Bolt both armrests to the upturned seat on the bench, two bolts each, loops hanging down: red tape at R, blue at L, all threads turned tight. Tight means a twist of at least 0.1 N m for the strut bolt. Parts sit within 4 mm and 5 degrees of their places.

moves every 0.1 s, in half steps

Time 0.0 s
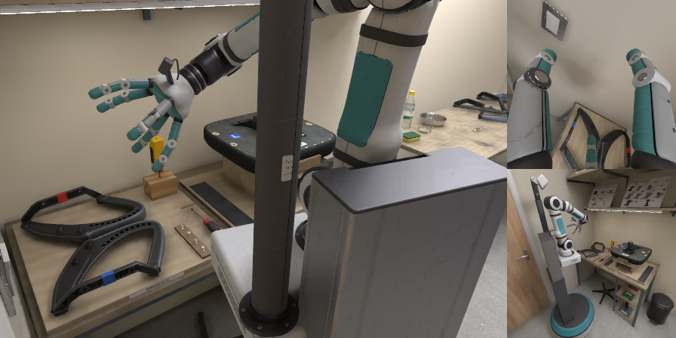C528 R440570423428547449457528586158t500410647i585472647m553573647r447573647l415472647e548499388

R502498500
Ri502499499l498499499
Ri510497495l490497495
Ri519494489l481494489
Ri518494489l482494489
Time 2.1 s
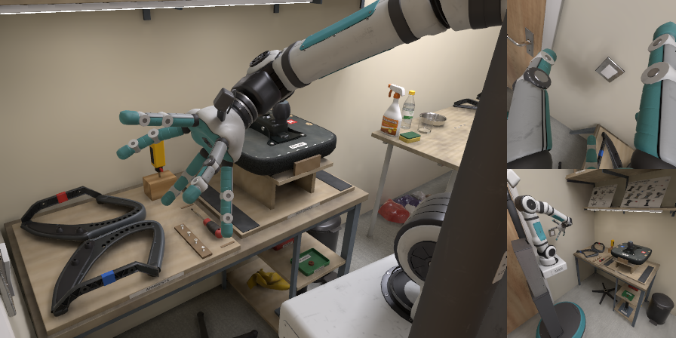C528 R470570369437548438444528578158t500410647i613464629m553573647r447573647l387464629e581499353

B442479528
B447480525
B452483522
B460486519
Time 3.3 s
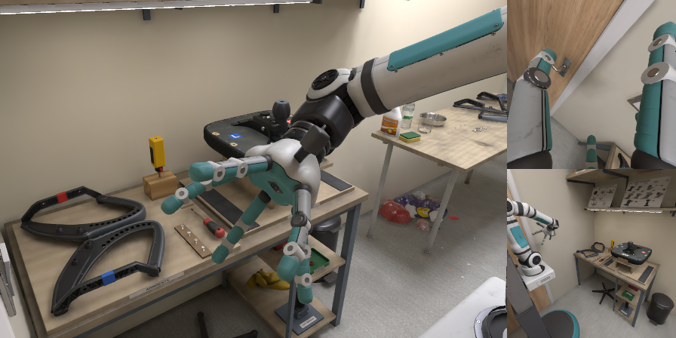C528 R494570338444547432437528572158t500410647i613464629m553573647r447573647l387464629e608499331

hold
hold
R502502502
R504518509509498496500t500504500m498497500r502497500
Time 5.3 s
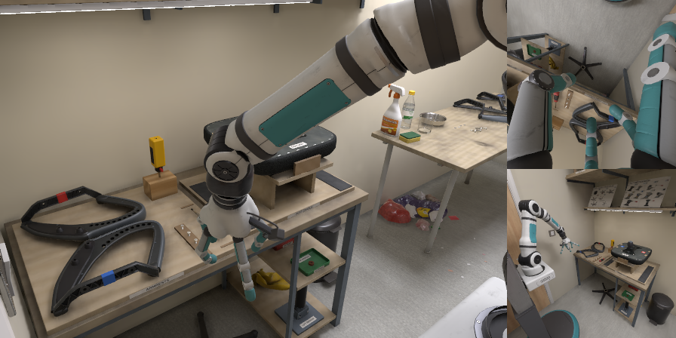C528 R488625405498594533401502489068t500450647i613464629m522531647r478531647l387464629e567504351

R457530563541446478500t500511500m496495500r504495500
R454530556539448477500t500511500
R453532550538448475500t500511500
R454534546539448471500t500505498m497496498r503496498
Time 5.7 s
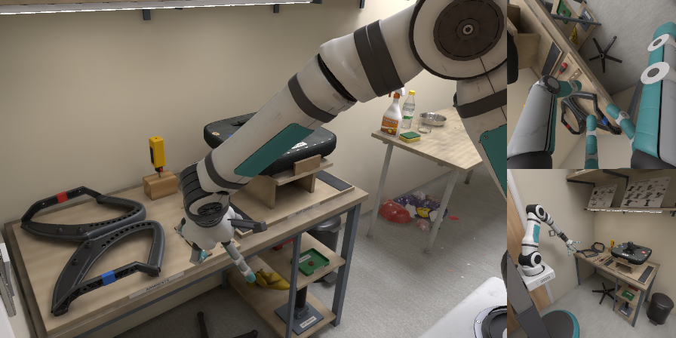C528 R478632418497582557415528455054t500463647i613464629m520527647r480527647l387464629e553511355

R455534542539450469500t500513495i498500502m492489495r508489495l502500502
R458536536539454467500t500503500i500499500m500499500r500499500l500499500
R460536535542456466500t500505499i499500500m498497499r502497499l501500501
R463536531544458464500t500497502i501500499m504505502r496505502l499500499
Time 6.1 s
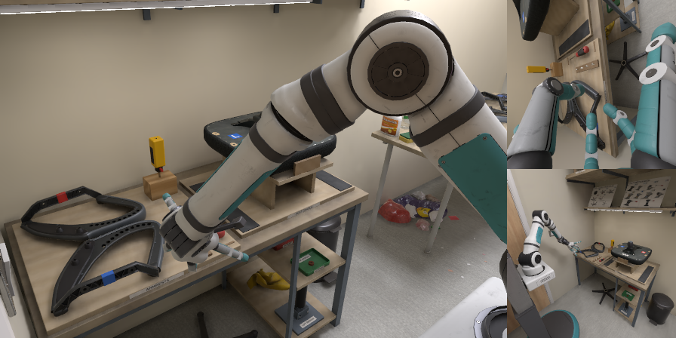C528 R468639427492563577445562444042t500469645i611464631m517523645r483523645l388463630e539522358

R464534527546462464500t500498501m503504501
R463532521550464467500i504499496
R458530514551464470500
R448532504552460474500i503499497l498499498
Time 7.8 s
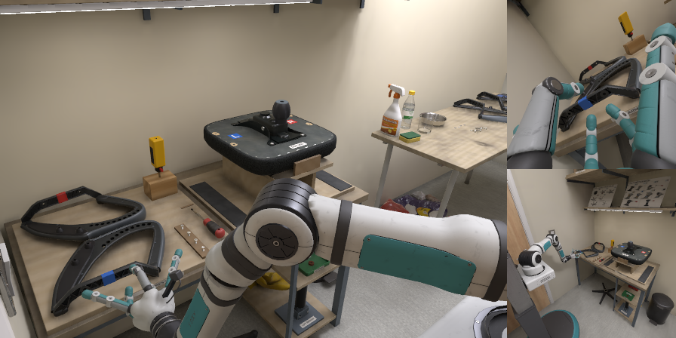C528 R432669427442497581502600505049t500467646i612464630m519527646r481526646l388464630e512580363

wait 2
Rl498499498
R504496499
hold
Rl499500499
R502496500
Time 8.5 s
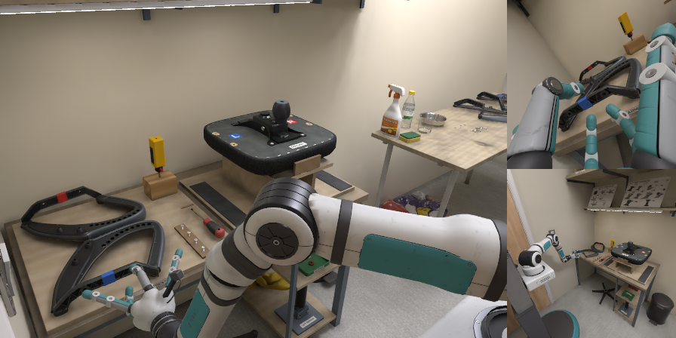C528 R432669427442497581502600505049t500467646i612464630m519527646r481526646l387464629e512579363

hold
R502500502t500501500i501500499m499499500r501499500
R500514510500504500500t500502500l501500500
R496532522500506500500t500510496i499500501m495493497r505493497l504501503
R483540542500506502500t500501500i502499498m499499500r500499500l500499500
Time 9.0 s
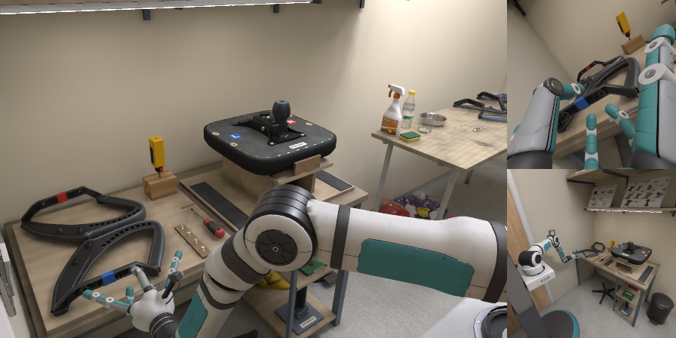C528 R431672430444497583502600505045t500470646i611464631m518525646r482524646l389464630e512584364

R472536558500506502500t500506498i501500499m496495498r504495498l501500501
R470520557t500496503i502499498m502502502r498503502l498499499
R472504545
R481494531t500496502i502499498
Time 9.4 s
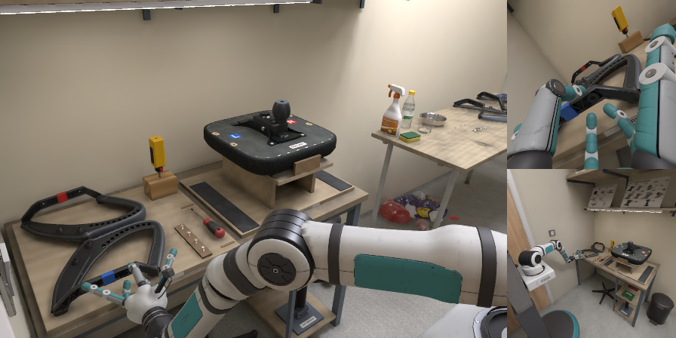C528 R425678441446496584501600505042t500471646i611464631m517524646r483524646l388463630e514597368

R490494520t500498500
R496496509
hold
hold
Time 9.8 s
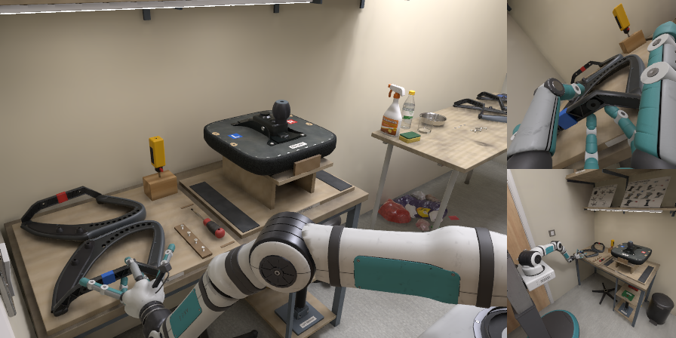C528 R423678444446496584501600505046t500469647i613463629m518525647r482525647l387463629e515598369

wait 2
Rt500503500m497497500r502497500
Rt500507500m495494500r504494500
Rt500510500m494492500r506492500
Rt500511500m493491500r507490500
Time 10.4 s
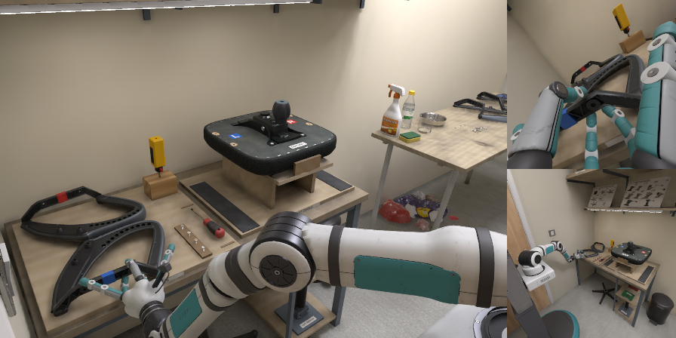C528 R423678444446496584501600505035t500475647i613463629m515520647r485521647l387463629e515598369

Rt500505500m499499500r504495500
Rt500505500r500500499
Rt500511493i499501501m493489493r507490493l502501502
Rt500521486i496501504m486480487r513481487l505502505
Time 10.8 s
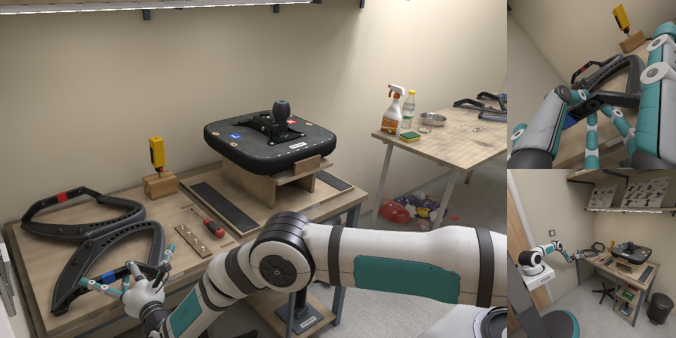C528 R423678444446497584501600505026t500481646i612464630m512519647r488519647l388463630e515598369

Rt500528479i493502506m482473480r518473480l506502505
Ri492502506r516474481l506502505
Rt500528480i493502505m486475482r514475482l506502505
Ri494502505l506502505
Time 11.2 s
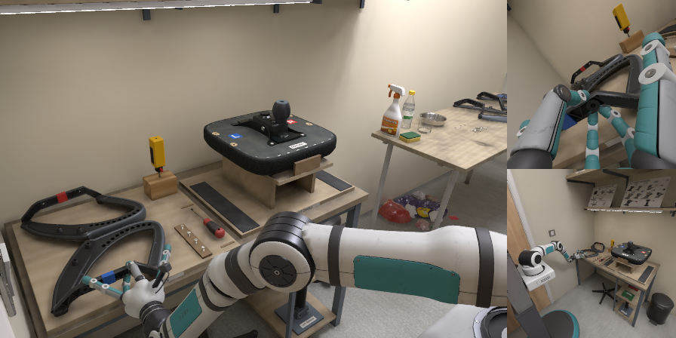C528 R423678444446497584501600505022t500482645i604466637m509517646r490517646l394466635e515598369

Ri494502504l506502505
Ri494502504m488474482r513475482l506502504
Ri498501502l503501502
R502490500
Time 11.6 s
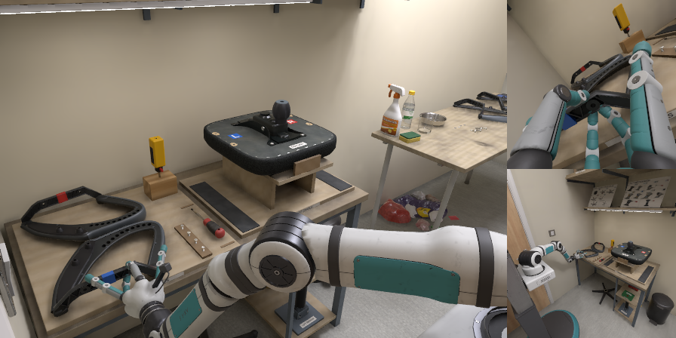C528 R423678444446497584501600505022t500482645i595469643m509517646r490517646l401468641e515598369

R502480500m489474482r512474482l502501501
R502464498498500498500
R502448498495500497500
R502428500487500493500m490474483r512474483l503501502
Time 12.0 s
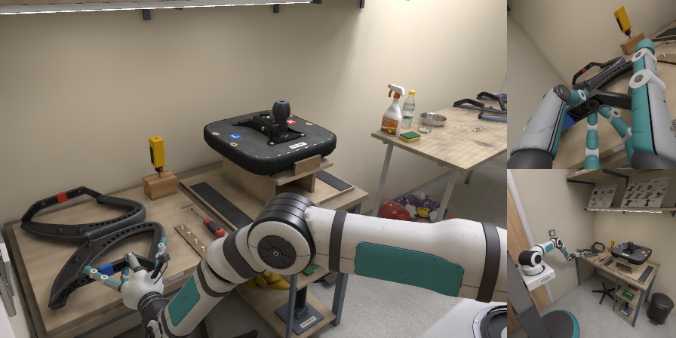C528 R423670444446501584504600501022t500481646i598468642m509517645r490516646l403469642e514590370

R502414500480500486500t500529479m491474484r511475483l504501502
R504408501473500480500
R509412498464502476500
R511414494460502474500m492476485r509477485l502501501
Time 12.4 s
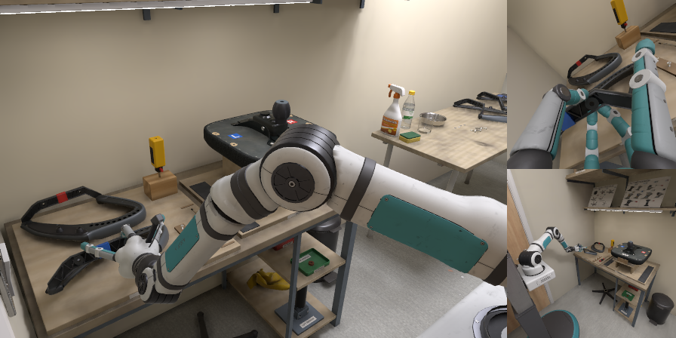C528 R424655444448525582517597482021t500480647i598468641m509515645r490515645l407470644e518561369

R512424492464500476500
R514440491469500481500
R514450491473502484500t500531477m492477486r508477486l502501501
R514452491475502485500
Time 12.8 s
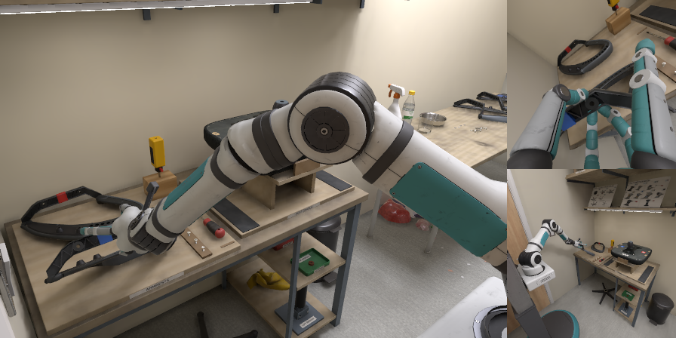C528 R426642441455555571533584456021t500479647i598468641m510515645r490515645l409471645e526542367

R515456489476500487500
R519460488478500487500t500532476m493476486r507477486l502500500
R521462486478502487500
R519464486478502487500
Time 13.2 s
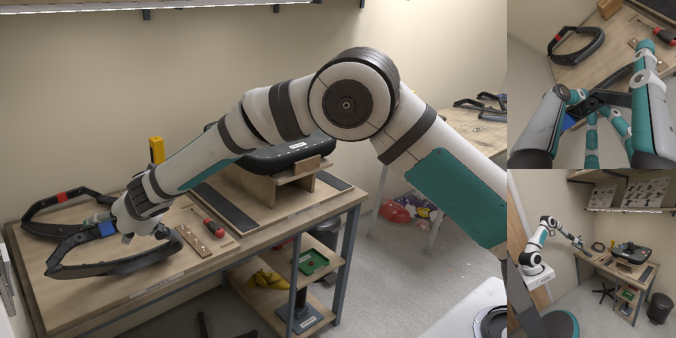C528 R430634438461571560540571442021t500479647i598468641m510515645r490515645l411471645e532534367

R520464484478500489500
R525462479476500487500m494476486r506477487
R530460473472500486500
R532462472470500486500
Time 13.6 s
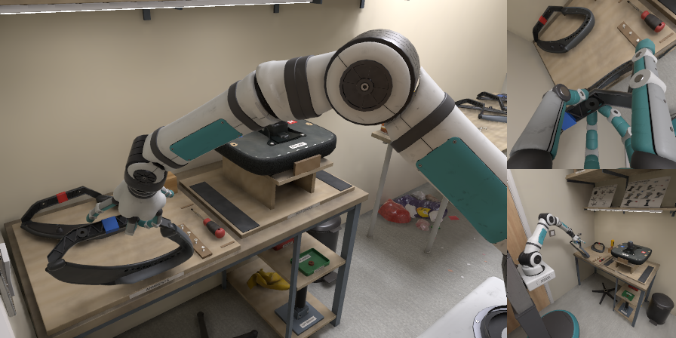C528 R434628434468582547545557431022t500480646i598468641m510515645r490515645l411471645e536528367

R542462472470504486500
R571460472466518485500r505476486
R601458476464534485500
R617462485468546487500
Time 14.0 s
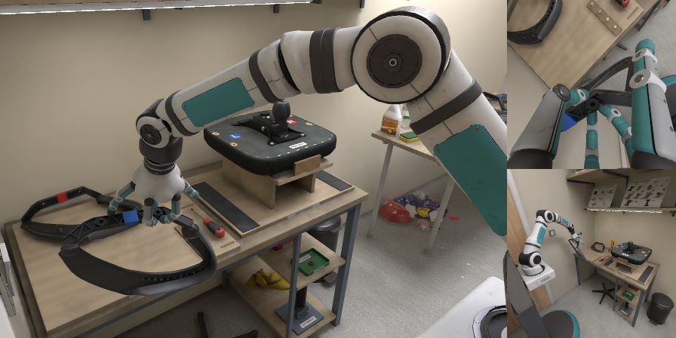C528 R451620427484595526536530412022t500480646i598468641m510516646r490516646l411471645e544522366

R624470493471552490500
R627476499475556493500
R626480503478560496500m495475485r505474485
R627482506480562498500
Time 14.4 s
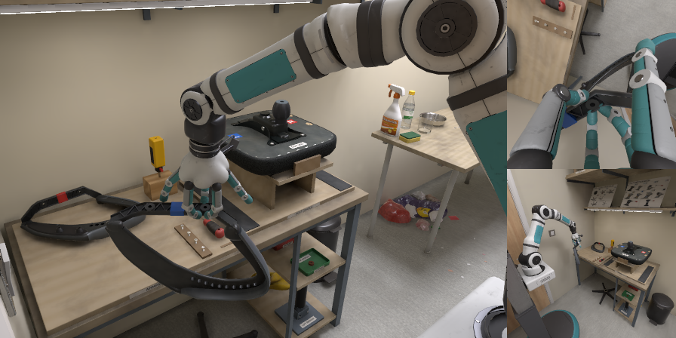C528 R474616426494599514503514401022t500481645i598468641m510516646r489516646l411471645e556513365

R627482506480562498500
R629482508482562498500
R629484508484562501500
R629486508485562501500
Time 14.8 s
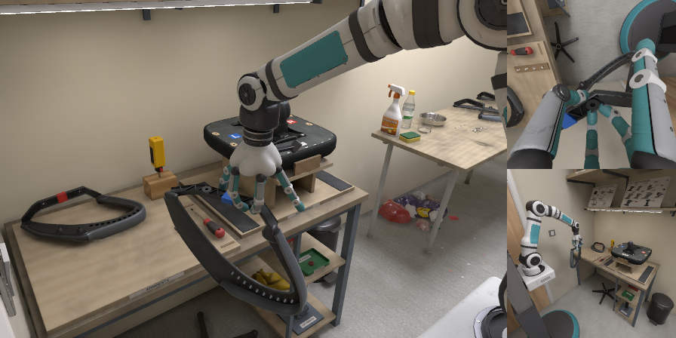C528 R504613428496600502453500412023t500481645i598468641m510516646r489517647l411471645e571506363

R625486509485560501500
R611488508487554502500
R592490509491546502500m496474485r504473484
R570492506494534501500
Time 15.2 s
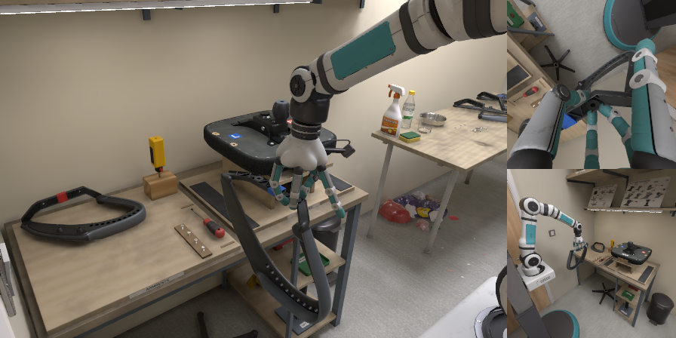C528 R526611429493600497424493435023t500482645i598468641m510517647r489517647l411471645e582502358

R548494504494524501500
R526496501496512499500
hold
R502494498500500500500
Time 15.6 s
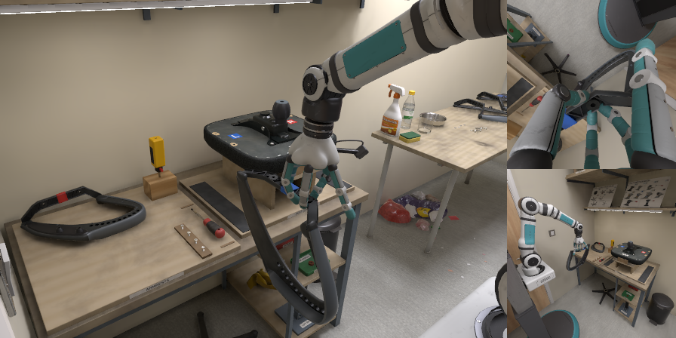C528 R530611430494600495419492442023t500482645i598468641m511517647r489517647l411471645e584501357

hold
R502494498500500502500
Rm497473484r503472484 B504499500
R504496499 B509498500
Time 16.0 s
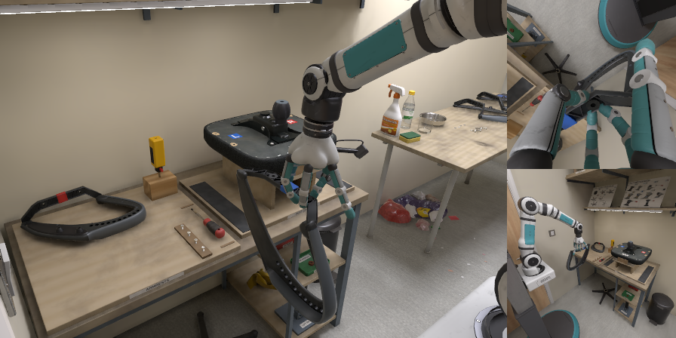C528 R530611430494600496419492442023t500482645i598468641m511517647r489517647l411471645e584501358

B515497500
B521497500
B527496500
B533494500
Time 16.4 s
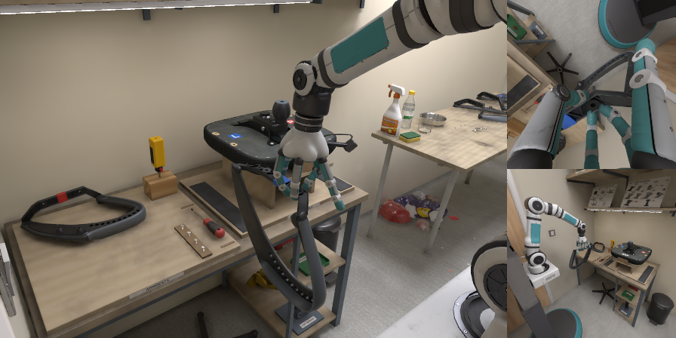C528 R526611439494600496419492442023t500482645i598468641m511517647r489517647l411471645e580501365

B537493500
B541493500
B545492500
Rt500529479m498472485 B549491501
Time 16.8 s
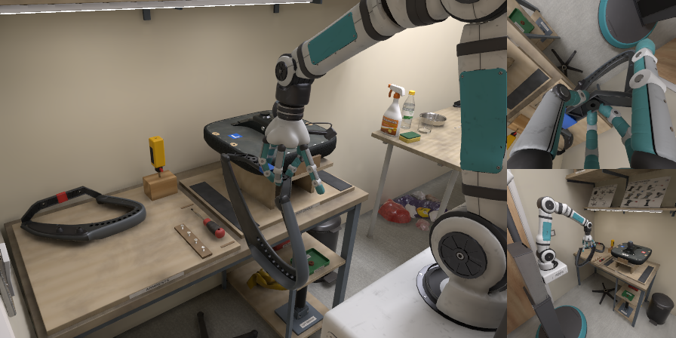C528 R517611456494600496419492442023t500482645i598468641m511517647r489517647l411471645e573501382

B551491501
B553491500
B555491500
B556490500
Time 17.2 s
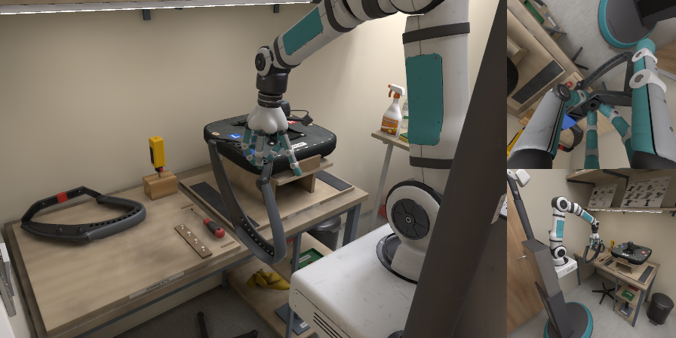C528 R507611478494600496419492442023t500482645i598468641m511517647r489517647l411471645e562501403

B556490500
B555490500
B553491500
B552491500
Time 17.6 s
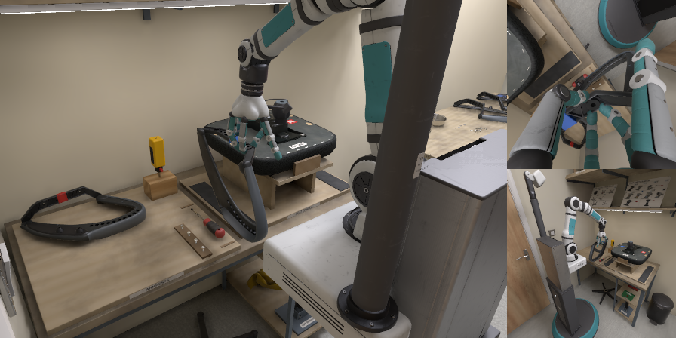C528 R496611500494600496419492442023t500482645i598468641m511517647r489517647l411471645e552501425

B550491500
Rm498472484r502472484 B546492500
B542493500
B538493500
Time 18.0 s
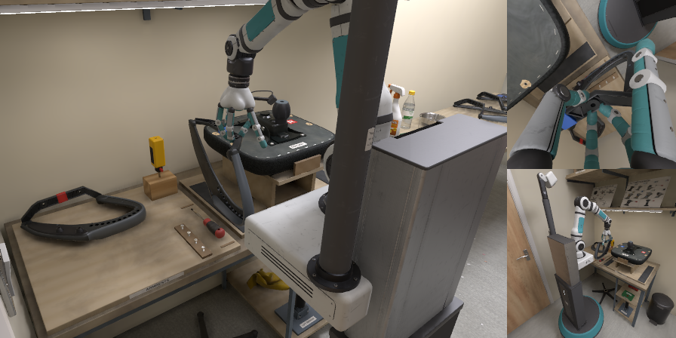C528 R488611518494600496419492442023t500482645i598468641m511517647r489517647l411471645e543501443

B534494500
B529495500
B523496500
B517497501
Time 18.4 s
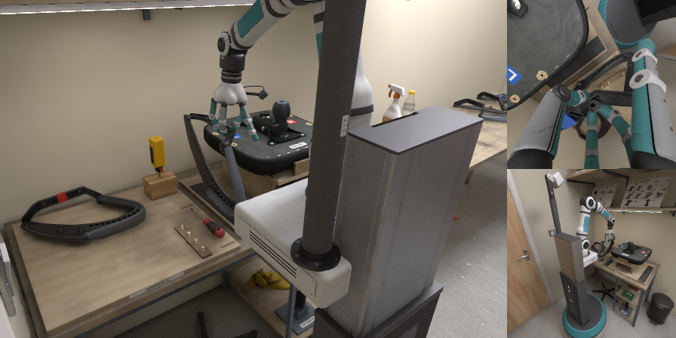C528 R482611528494600495419492442023t500482645i598468641m511517647r489517647l411471645e537501455

B512498500
hold
hold
Rt500528480m499471484r501471484
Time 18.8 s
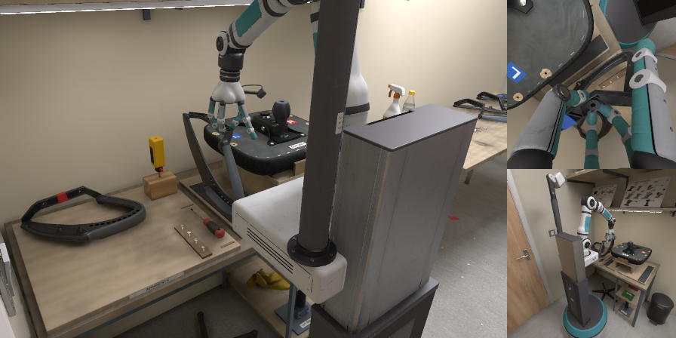C528 R482611530494600496419492442023t500482645i598468641m511517647r489517647l411471645e536501458

hold
hold
R499502516
R496508532
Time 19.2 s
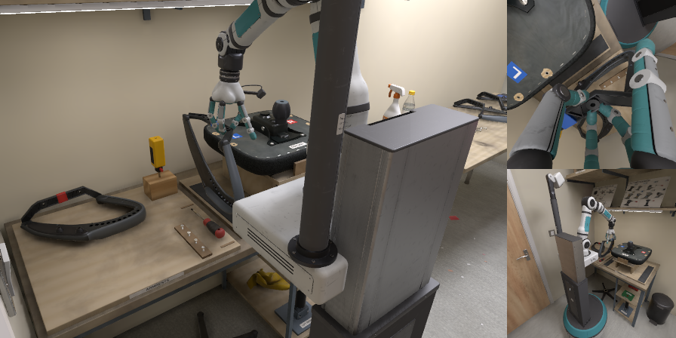C528 R481611531494600495419492442023t500481645i598468641m511516647r489516647l411471645e535501459

R496518552497498504500
R497526565
R503530566499498504500
R509528557
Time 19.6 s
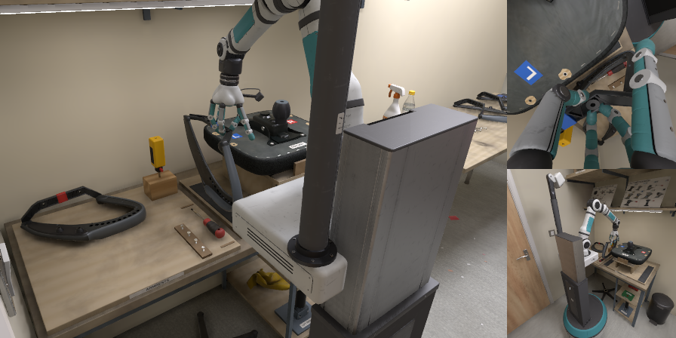C528 R480619546492600494420490441023t500481645i598468641m511516647r488516647l411471645e530506471

R512522543500500502500
R512518533
R510512520500500502500
R506504511
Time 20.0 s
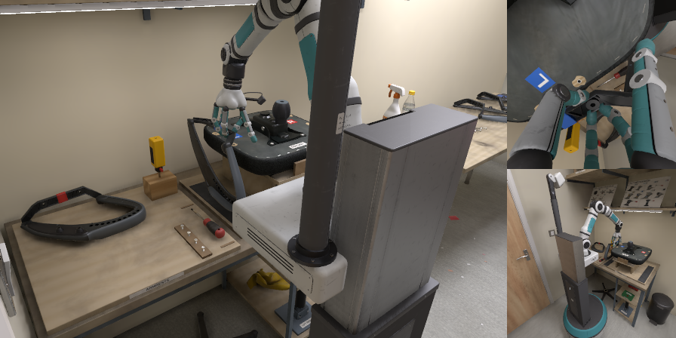C528 R482623552492600494420490441023t500481645i598468641m511516647r488516647l411471645e528509478

R505500505
hold
hold
hold
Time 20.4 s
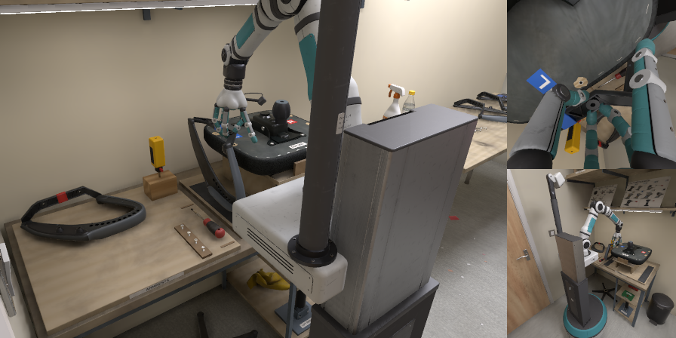C528 R482623553492600494420490441023t500481645i598468641m511516647r488516647l411471645e528510478

hold
hold
Rt500528481m500471484r500471484
hold
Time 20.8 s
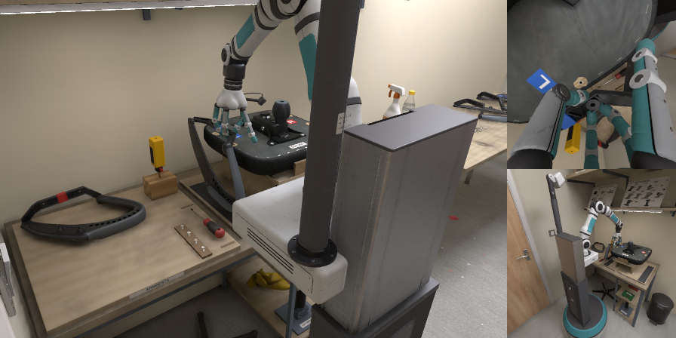C528 R482623553492600494420490441023t500481645i598468641m511516647r488516647l411471645e528510478

hold
R500506492
R498518487497498504500
R498528489
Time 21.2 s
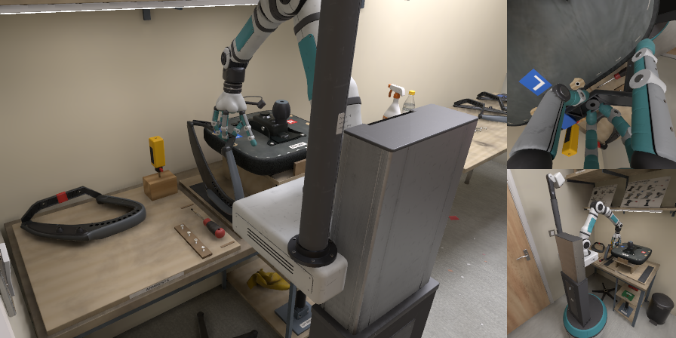C528 R482627551491599493421489440023t500481645i598468641m511516647r488516647l411471645e528510479

R501530494
R503524496
R502512498
R502504498
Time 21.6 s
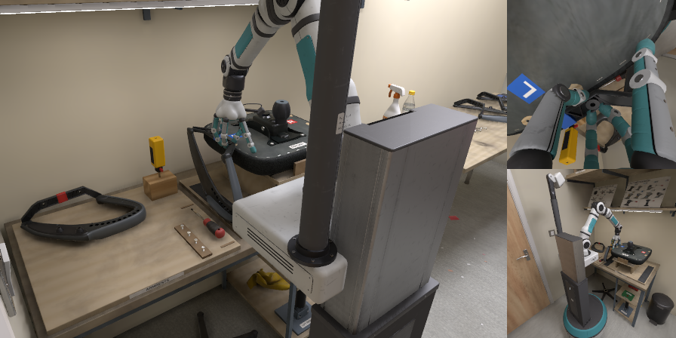C528 R482632551491599493421489440023t500481645i598468641m511516647r488516647l411471645e526511481

R502502498
hold
R502496498
hold
hold
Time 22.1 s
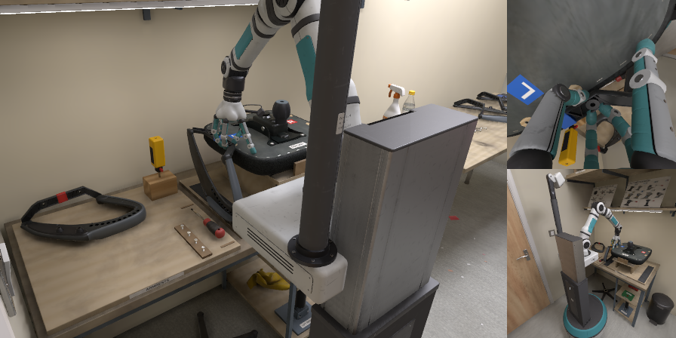C528 R482633551491599493421489440023t500481645i598468641m511516647r488516647l411471645e526512481

R500498498502500500500t500515492i501500499m496486493r501484493
Rt500499500i501500500m500499500r500499500
R500496498502500498500m501500500r499500500
R500494498503500496500t500499500m502500500r500500499
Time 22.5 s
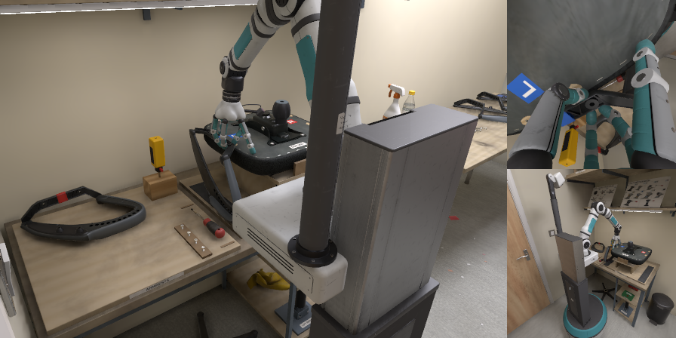C528 R481632551493600495421492440027t500478646i597468642m510518648r487517648l411470645e526511480

R502494498503502495500t500500499r500501499
R504494499504502493500t500500499m502500499r499501499l498500499
R502496502506500493500t500496500m505503499r496505500l497499499
R498498508505500495500t500490500i508497494m508508499r495507500l489497494
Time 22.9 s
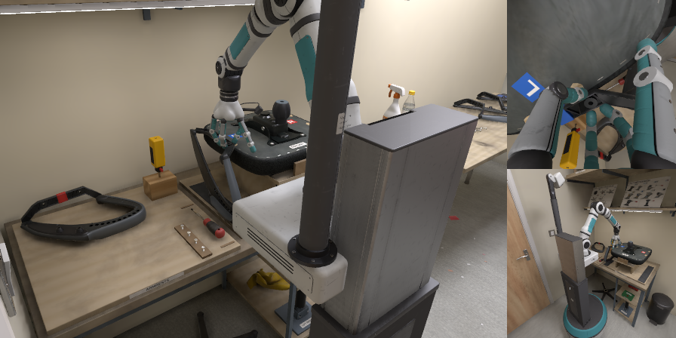C528 R481632551498600499420498440032t500476646i598468641m513520647r486520647l409470644e525511480

R498500512503502496500t500486501i510497492m511511499r493509500l487496492
R498500512503502496500t500487501i509497493m508510500r493510500l484495490
R498500512503500495500t500488501i508497493m507509500r493510500l487496491
R498498512503500495500t500489500i506498495m506508500r493510500l490497492
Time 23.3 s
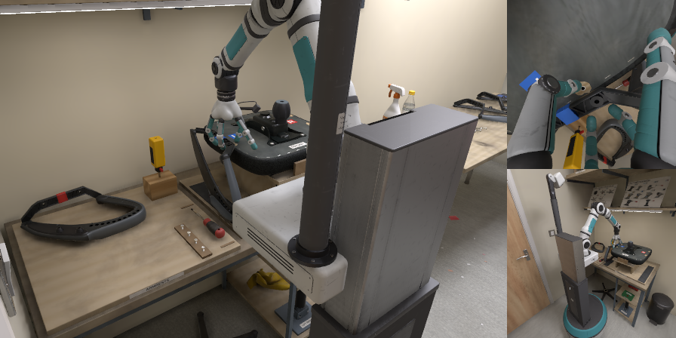C528 R480632554501600500419501441059t500461647i608465633m522530646r479529647l393465634e523512481

R500498512t500489500m506509500r493510500l494498495
R500498512t500489500i503499498m506510500r493510500
R500500512t500489500m507510500r493510500
R498500512t500489500m507509500r493509500
